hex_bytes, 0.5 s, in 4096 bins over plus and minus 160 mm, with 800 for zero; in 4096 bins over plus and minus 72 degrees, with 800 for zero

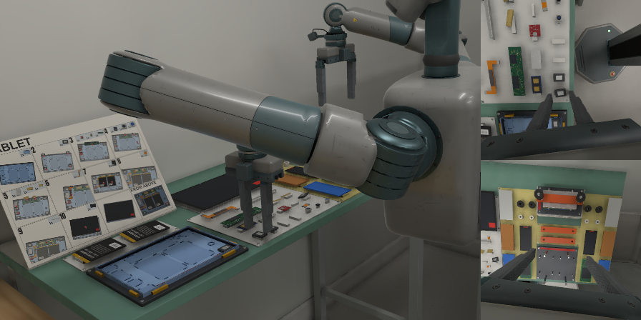R 281 346 1713, 0 100 0, 76 0 65, 128. L 1 515 1162, 0 100 0, 80 0 -61, 42. Base. Camera 548, -2 29 96, 100 8 0

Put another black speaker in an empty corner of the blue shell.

80080080080080080000080C7FA870800800800ABC800800800
